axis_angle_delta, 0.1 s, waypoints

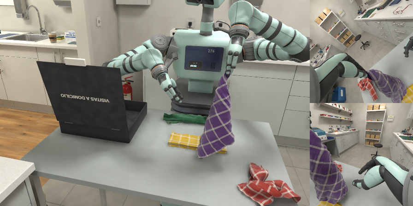R 513 -72 239, 1 68 -73, 100 -1 0, 12, tips 13 22 105, 12 57 105, 6 37 62. L 518 82 359, 0 -7 -100, -100 1 0, 0, tips 13 -35 106, 13 -47 106, 5 -38 54. Base. Camera 1310 -9 598, -89 -18 -43, -20 98 1

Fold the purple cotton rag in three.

right position: -1.1 1.0 -3.7; rotation: 1.00 0.00 0.01 11.9; gripper: 1.2; thumb: 0.0 -0.1 0.0; index: 0.0 0.0 -0.1; middle: 0.0 0.0 0.0
left position: -0.8 -0.5 0.3; rotation: 0.79 0.61 0.10 0.1; thumb: 0.1 -1.3 -0.4; index: 0.2 1.2 -0.4; middle: 0.0 0.0 0.0
base: 0.0 0.0 0.0
